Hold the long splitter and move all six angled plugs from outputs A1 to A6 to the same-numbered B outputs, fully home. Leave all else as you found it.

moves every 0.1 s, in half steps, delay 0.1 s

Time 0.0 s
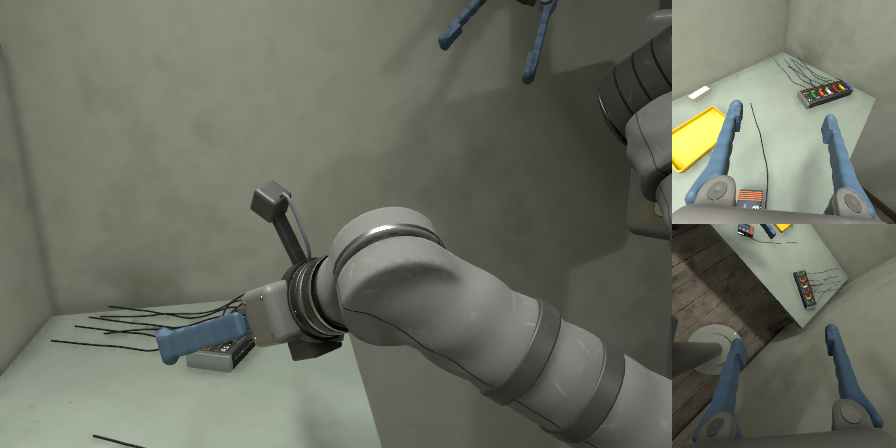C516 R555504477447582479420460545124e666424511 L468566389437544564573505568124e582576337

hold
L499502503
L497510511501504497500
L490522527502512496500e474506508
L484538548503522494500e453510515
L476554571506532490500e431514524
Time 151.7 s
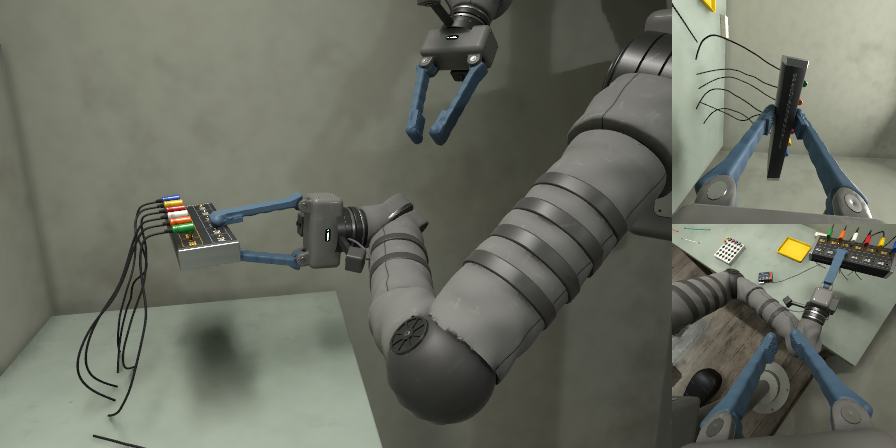C516 R529527448460576449421500562020e625434494 L458554430407490466510401503024e522570369

L583574540500490500500e591602568
L584574542501490502500e599594565
L586572541501490502500e600582563
L586572541501490502500e596570563
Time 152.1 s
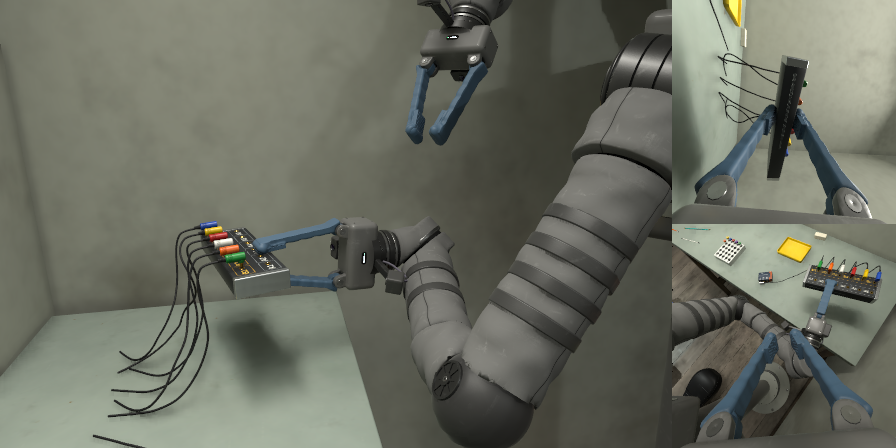C516 R529527448460576449421500562020e625434494 L471566436409490461509400503024e535585379

L587572543500490500500e599562561
L585574544500492500500e596554560
L585574544500492500500e599548561
L582574543500492500500e601540560
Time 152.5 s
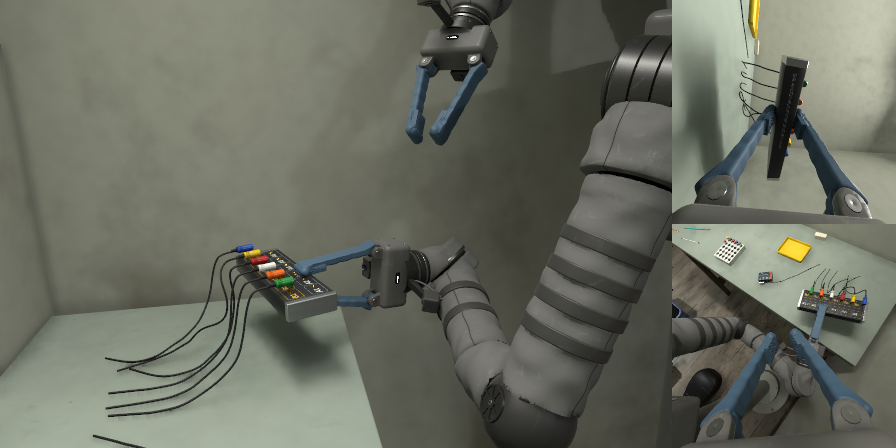C516 R529527448460576449421500562020e625434494 L484577442411490456509400504024e550596389

L578570540500492500500
L572568537500492500500
L560560533501492502500
L547552526
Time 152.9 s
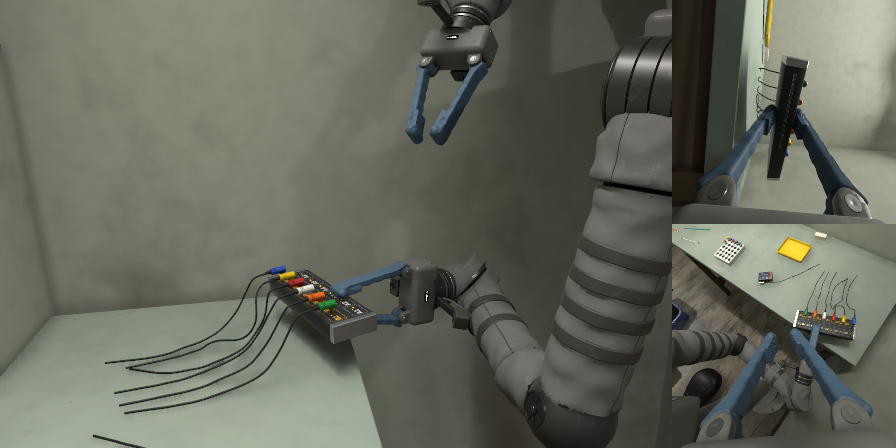C516 R529527448460576449421500562020e625434494 L496589449413490452509400504024e565602398

L533538518500496500500
L520528511500498500500
hold
hold
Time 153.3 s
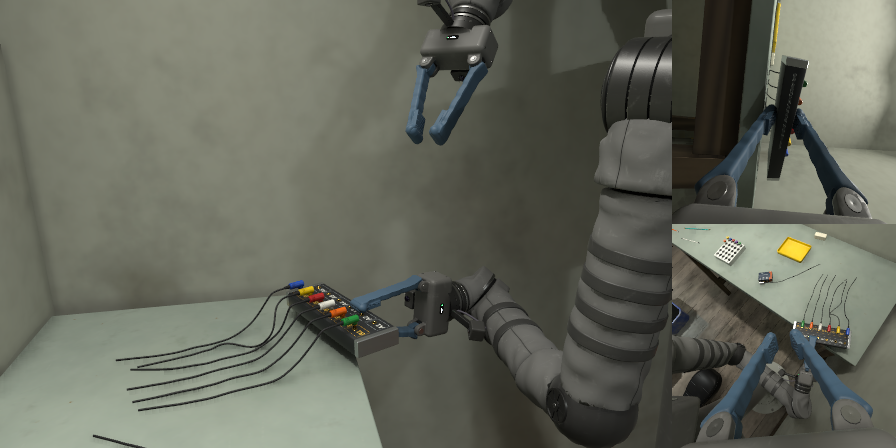C516 R529527448460576449421500562020e625434494 L503596452414490449509400505024e573603403

hold
hold
L500504504
L499508507
